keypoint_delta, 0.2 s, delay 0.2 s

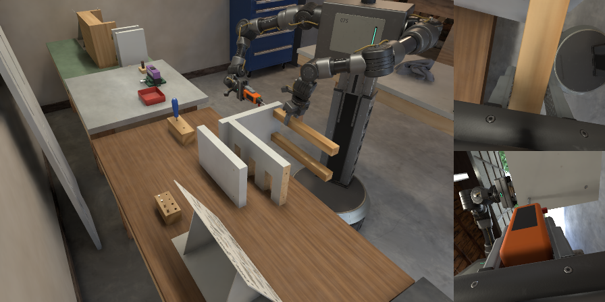R 128 769 1542, 52 0 -86, -2 100 -1, 42. L 284 769 1287, -16 95 25, 85 0 52, 38. Base. Camera 937, -1 59 81, 100 1 0

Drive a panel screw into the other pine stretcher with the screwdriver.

R508499489499510500501490502 L497499510460499484524498523 B500500500
